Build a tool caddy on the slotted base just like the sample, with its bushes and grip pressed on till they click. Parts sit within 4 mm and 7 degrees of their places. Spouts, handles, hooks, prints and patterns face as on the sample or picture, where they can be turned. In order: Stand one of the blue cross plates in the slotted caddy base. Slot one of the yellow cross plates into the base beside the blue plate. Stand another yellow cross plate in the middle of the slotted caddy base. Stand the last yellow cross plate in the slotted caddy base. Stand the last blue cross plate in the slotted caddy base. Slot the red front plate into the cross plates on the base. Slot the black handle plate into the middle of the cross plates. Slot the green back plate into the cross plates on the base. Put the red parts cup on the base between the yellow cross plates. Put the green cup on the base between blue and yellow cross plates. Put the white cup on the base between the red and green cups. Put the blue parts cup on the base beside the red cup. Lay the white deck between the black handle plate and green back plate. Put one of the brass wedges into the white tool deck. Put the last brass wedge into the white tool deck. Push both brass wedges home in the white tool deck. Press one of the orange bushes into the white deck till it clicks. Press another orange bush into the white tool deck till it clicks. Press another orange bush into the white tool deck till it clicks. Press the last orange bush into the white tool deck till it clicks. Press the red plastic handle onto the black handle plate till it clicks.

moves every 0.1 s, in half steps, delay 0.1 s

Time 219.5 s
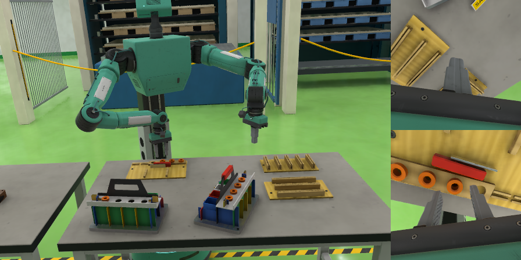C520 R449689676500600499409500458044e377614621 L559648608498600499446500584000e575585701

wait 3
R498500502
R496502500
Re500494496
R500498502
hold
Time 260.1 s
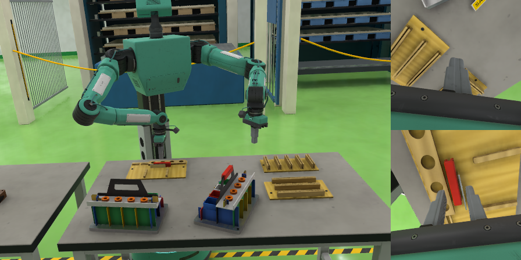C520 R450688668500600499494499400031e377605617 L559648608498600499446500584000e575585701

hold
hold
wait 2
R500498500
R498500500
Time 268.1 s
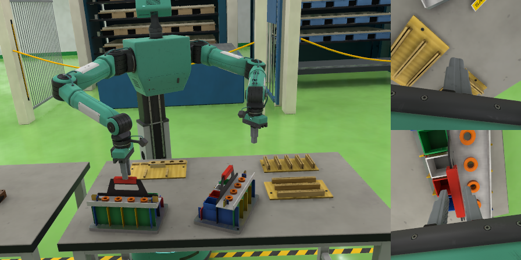C520 R426654553501600499485499401024e358575615 L559648608498600499446500584000e575585701

hold
hold
R502498502500500500477
hold
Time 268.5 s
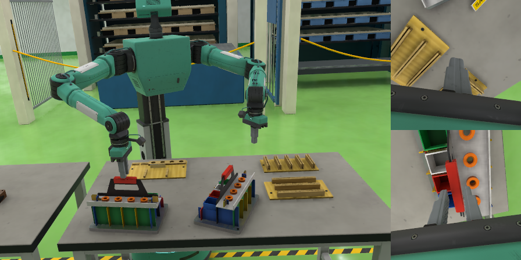C520 R425654553501600499485500401009e357575615 L559648608498600499446500584000e575585701

R502498504
hold
hold
R500506504
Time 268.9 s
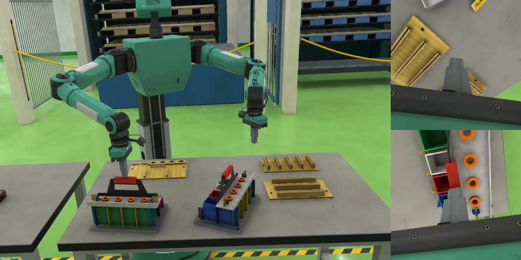C520 R426654553501600499485500401000e357575615 L559648608498600499446500584000e575585701

R500518504
R498522504
R497526506
R495536506
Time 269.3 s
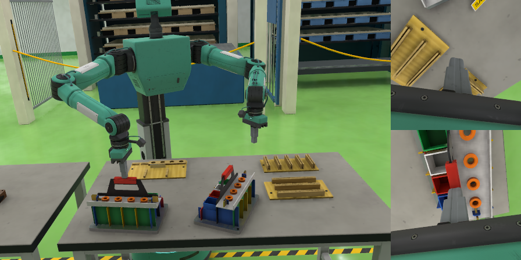C520 R425656554501600499485499401000e358576615 L559648608498600499446500584000e575585701

R495544506
hold
hold
R496536502
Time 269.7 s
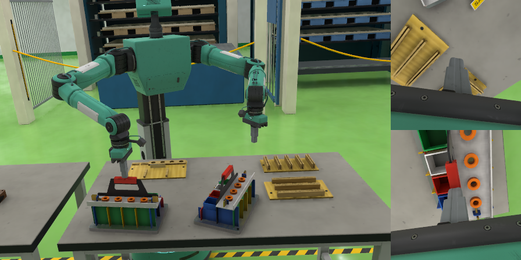C520 R425656554501600498485498401000e358576615 L559648609498600499446500584000e574585701

R498526504
R498516504
R500504502
R502496502500500500500e506492497
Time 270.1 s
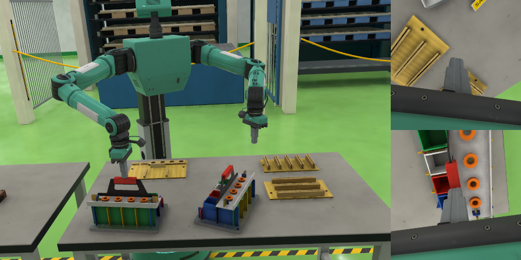C520 R425656553500600499485499401000e358576615 L559649608498600499446500584000e575585701

R502490502500500500523
R502488504
hold
hold
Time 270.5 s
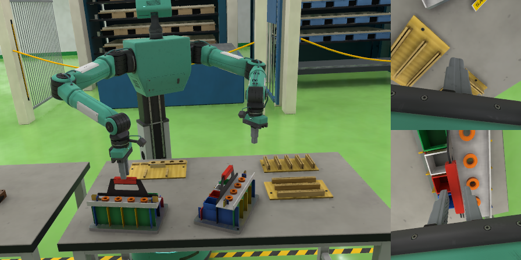C520 R426655553500600500485500401023e358575615 L559648608498600499446500584000e575585701

R500498504
R502510502
R502520502
R502520502
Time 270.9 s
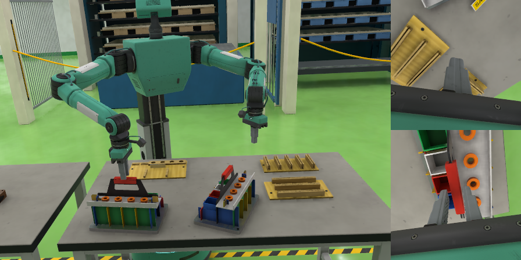C520 R426658553500600500485500401023e358576615 L559648608498600499446500584000e575585701

R500516504
R500508504
hold
hold
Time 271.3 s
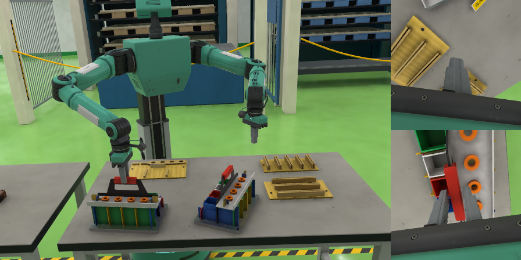C520 R425660553500600500485500401023e359577614 L559648608498600499446500584000e575585701

R502498504498500500477
hold
R500498502
hold
hold
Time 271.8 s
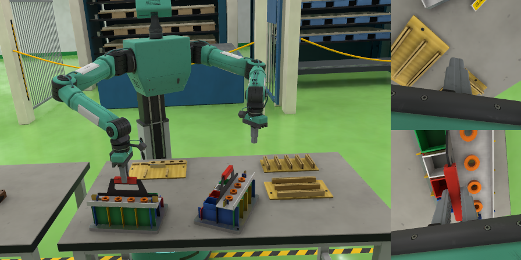C520 R426660553501600499485499401016e358577615 L559648608498600499446500584000e575585701

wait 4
R500498502
hold
hold
R500494502
R500490502
R500486502
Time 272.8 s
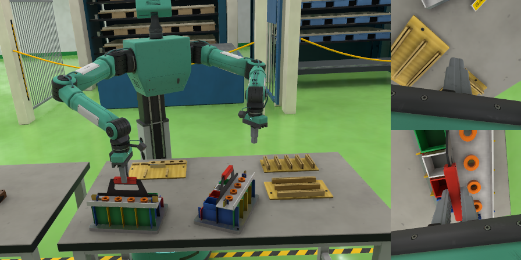C520 R425659553501600499485499401016e358577615 L559649608498600499446500584000e575585701

R500484504
hold
hold
hold
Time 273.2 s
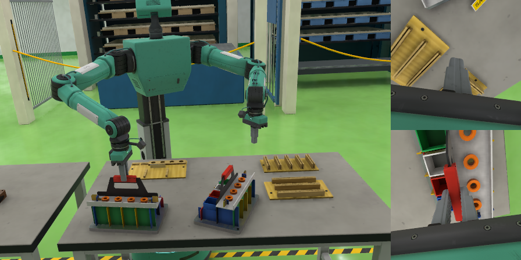C520 R425658553501600499485499401016e358576615 L559648608498600499446500584000e575585701

R500500502
R502504502
R502506502
R500506502500500500513
R500502504
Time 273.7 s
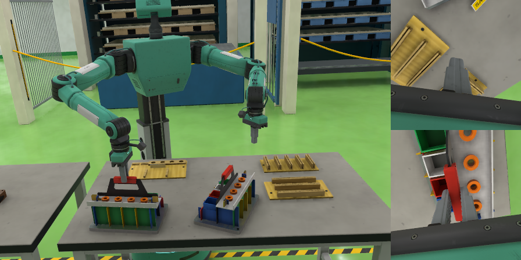C520 R425660553501600500485500401028e358577615 L559648608498600499446500584000e575585701

hold
hold
hold
hold
R502476502
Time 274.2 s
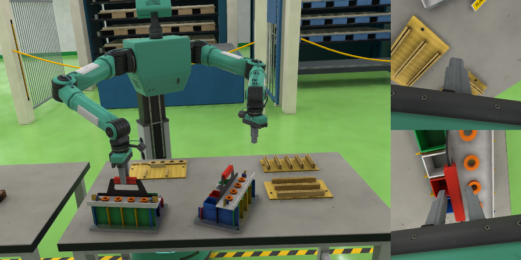C520 R425660553501600499485500401029e358577615 L559648608498600499446500584000e575585701

R502450504
R499424510
R496410518500500502540
R495412530500500502540
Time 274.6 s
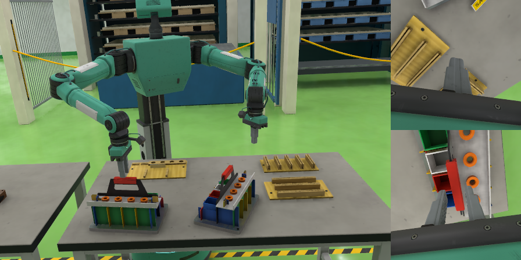C520 R425645555500600499485499401032e355571616 L559648608498600499446500584000e575585701

R494426536500500500540
R495446530500500500526
R498466520
R501482512
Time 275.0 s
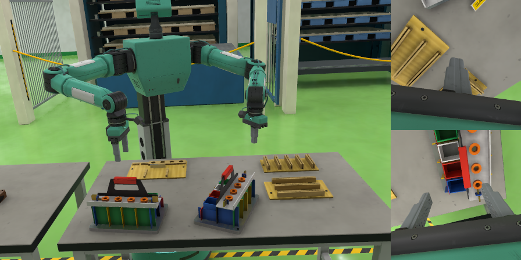C520 R424634560500600499485499401080e349567618 L559648608498600499446500584000e575585701

hold
hold
hold
L500498504500500500540
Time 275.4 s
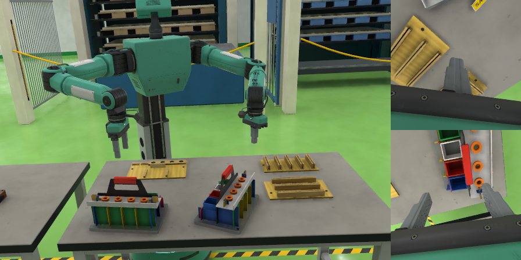C520 R424633561500600499485499401080e349567618 L559648608498600499446500584000e575585701

R500496504 L500498504500500500540
L502498504500500500540
L502498504500500500540
L502498504500500500530
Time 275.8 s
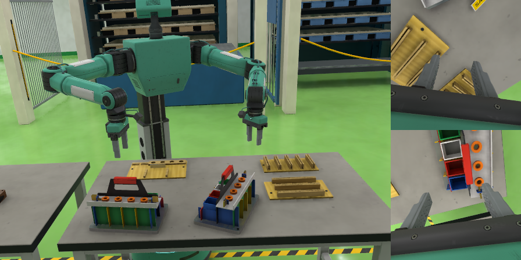C520 R424633561500600499485499401080e349567618 L559648608498600499446500584079e575585701

hold
hold
hold
hold
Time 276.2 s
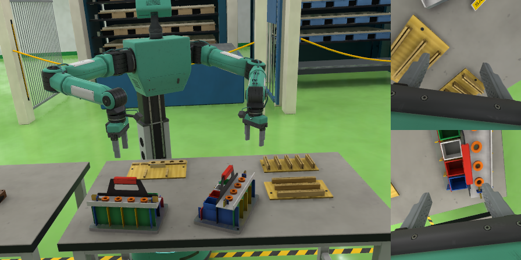C520 R424633561500600499485499401080e349567618 L559648608498600499446500584080e575585701

hold
hold
hold
hold
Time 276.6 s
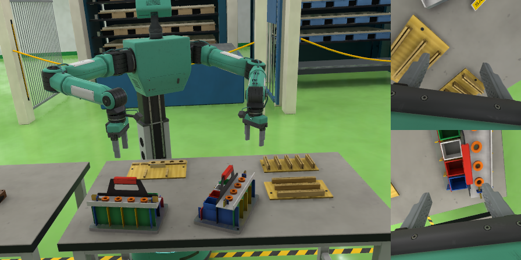C520 R424633561500600499485499401080e349567618 L559648608498600499446500584080e575585701

done
